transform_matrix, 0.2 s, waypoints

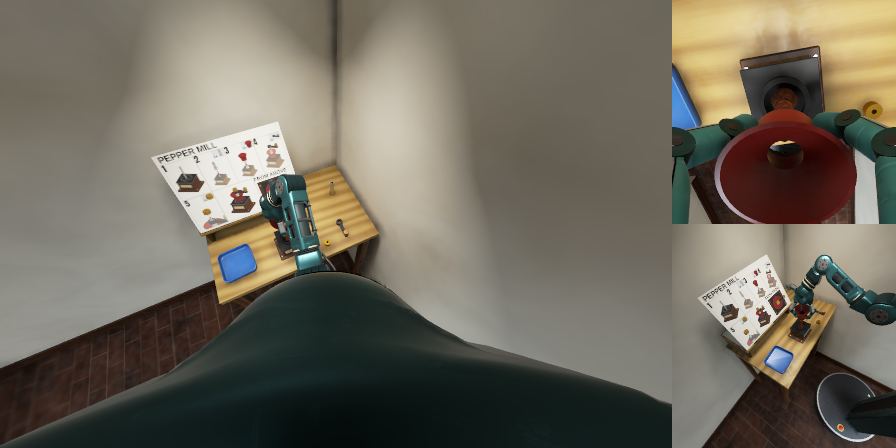R 517 151 175, 0 1 -100, -33 -94 -1, 49, tips 0 -31 152, 29 17 152, -29 17 152. Base. Camera 97 -5 875, 50 -4 -87, -8 -100 0
matrix: 0.944 -0.330 0.004 0.517 -0.330 -0.944 0.007 0.151 0.002 -0.008 -1.000 0.175; gripper: 0.049; thumb: 0.000 -0.031 0.152; index: 0.029 0.017 0.152; middle: -0.029 0.017 0.152
base: 0.000 0.000 0.000

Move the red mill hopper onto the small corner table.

matrix: 0.943 -0.334 0.001 0.519 -0.334 -0.943 0.002 0.147 0.000 -0.002 -1.000 0.195; gripper: 0.034; thumb: 0.000 -0.018 0.148; index: 0.012 0.007 0.146; middle: -0.013 0.008 0.146
